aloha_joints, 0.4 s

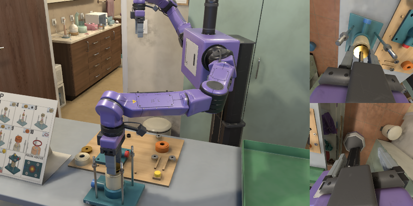R joints 160 56 57 116 89 126 -171, 360 -224 399, 0 0 -100, 0 -100 0, 94. L joints 70 66 117 62 -63 -114 10, 538 562 126, 0 0 -100, -36 -93 0, 43. Torso joints 793. Base. Camera 552 1303 676, -17 -90 -41, -98 18 3
[1.214, 1.151, 2.036, 1.088, -1.104, -1.989, 0.183, 0.46, 2.792, 0.975, 0.995, 2.027, 1.562, 2.191, -2.984, 1.00, 0.793, 0.000, 0.000, 0.000]

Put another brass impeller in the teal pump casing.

[1.204, 1.149, 2.029, 1.084, -1.114, -1.964, 0.169, 0.37, 2.791, 0.974, 0.995, 2.026, 1.562, 2.190, -2.984, 1.00, 0.793, 0.000, 0.000, 0.000]
